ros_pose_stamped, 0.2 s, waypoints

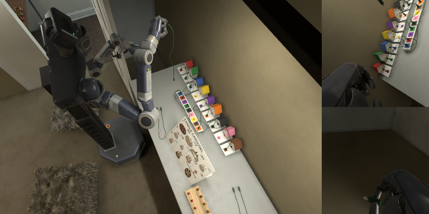R 537 -75 891, 87 31 -38, 2 76 65, 1, tips 19 35 106, 20 56 107, 6 45 63, -10 43 56, -22 41 51. L 422 222 409, 17 30 -94, -87 50 0, 11, tips 17 -28 106, 18 -65 108, 6 -43 75, -10 -40 66, -22 -39 60. Base. Camera 235 -826 1607, 14 43 -89, 93 -37 -3
right_pose: {position: {x: 0.5369, y: -0.0748, z: 0.8911}, orientation: {x: 0.184, y: 0.811, z: 0.296, w: 0.470}}
right_gripper: {position: 0.0008}
right_thumb: {thumb_x: 0.0186, thumb_y: 0.0348, thumb_z: 0.1062}
right_index: {index_x: 0.0195, index_y: 0.0561, index_z: 0.1075}
right_middle: {middle_x: 0.0063, middle_y: 0.0451, middle_z: 0.0631}
right_ring: {ring_x: -0.0100, ring_y: 0.0428, ring_z: 0.0561}
right_little: {little_x: -0.0223, little_y: 0.0414, little_z: 0.0510}
left_pose: {position: {x: 0.4216, y: 0.2219, z: 0.4087}, orientation: {x: -0.491, y: 0.853, z: 0.088, w: 0.150}}
left_gripper: {position: 0.0109}
left_thumb: {thumb_x: 0.0175, thumb_y: -0.0284, thumb_z: 0.1064}
left_index: {index_x: 0.0177, index_y: -0.0653, index_z: 0.1079}
left_middle: {middle_x: 0.0061, middle_y: -0.0432, middle_z: 0.0745}
left_ring: {ring_x: -0.0097, ring_y: -0.0405, ring_z: 0.0662}
left_little: {little_x: -0.0217, little_y: -0.0389, little_z: 0.0597}
base: {forward: 0.0000, left: 0.0000, turn_left: 0.000}

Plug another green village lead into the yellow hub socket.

right_pose: {position: {x: 0.5370, y: -0.0766, z: 0.8910}, orientation: {x: 0.186, y: 0.810, z: 0.296, w: 0.470}}
right_gripper: {position: 0.0000}
right_thumb: {thumb_x: 0.0196, thumb_y: 0.0388, thumb_z: 0.1042}
right_index: {index_x: 0.0196, index_y: 0.0521, index_z: 0.1054}
right_middle: {middle_x: 0.0063, middle_y: 0.0451, middle_z: 0.0635}
right_ring: {ring_x: -0.0101, ring_y: 0.0429, ring_z: 0.0559}
right_little: {little_x: -0.0218, little_y: 0.0416, little_z: 0.0517}
left_pose: {position: {x: 0.4216, y: 0.2216, z: 0.4087}, orientation: {x: -0.492, y: 0.853, z: 0.088, w: 0.150}}
left_gripper: {position: 0.0111}
left_thumb: {thumb_x: 0.0175, thumb_y: -0.0280, thumb_z: 0.1062}
left_index: {index_x: 0.0175, index_y: -0.0652, index_z: 0.1082}
left_middle: {middle_x: 0.0061, middle_y: -0.0432, middle_z: 0.0747}
left_ring: {ring_x: -0.0098, ring_y: -0.0405, ring_z: 0.0654}
left_little: {little_x: -0.0209, little_y: -0.0391, little_z: 0.0592}
base: {forward: 0.0008, left: 0.0003, turn_left: 0.000}
